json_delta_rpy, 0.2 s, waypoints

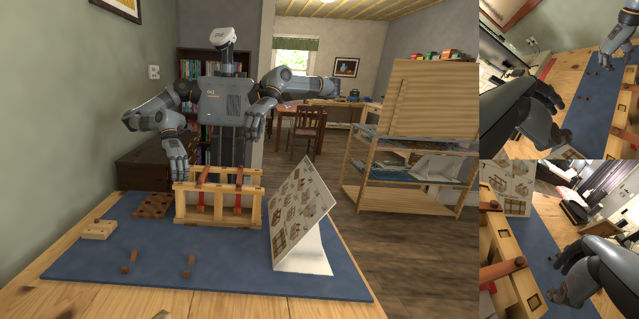R 538 -103 955, 2 1 -100, 83 55 2, 32, tips 16 23 124, 26 71 125, 6 71 124, -15 71 121. L 540 159 1124, 1 0 -100, -81 59 -1, 36, tips 17 -21 124, 26 -73 125, 6 -73 125, -15 -73 121. Base. Camera 1332 159 1322, -94 -5 -34, -7 100 5

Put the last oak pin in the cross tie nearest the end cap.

{"right": {"position": {"x": 35.0, "y": -82.3, "z": -40.4}, "rotation": {"roll": -0.1, "pitch": 0.4, "yaw": -26.9}, "grip": 0.34, "thumb": {"thumb_x": 0.0, "thumb_y": 0.1, "thumb_z": 0.0}, "index": {"index_x": -0.1, "index_y": 0.2, "index_z": 0.0}, "ring": {"ring_x": -0.3, "ring_y": 0.0, "ring_z": 0.0}}, "left": {"position": {"x": -0.2, "y": 0.1, "z": -0.1}, "rotation": {"roll": 0.0, "pitch": 0.1, "yaw": -0.2}, "thumb": {"thumb_x": 0.5, "thumb_y": 0.7, "thumb_z": 0.0}, "index": {"index_x": 0.0, "index_y": -0.9, "index_z": -0.1}, "middle": {"middle_x": 0.0, "middle_y": -0.1, "middle_z": 0.0}, "ring": {"ring_x": -0.2, "ring_y": 0.4, "ring_z": 0.0}}, "base": {"forward": 0.1, "left": 0.0, "turn_left": 0.0}}
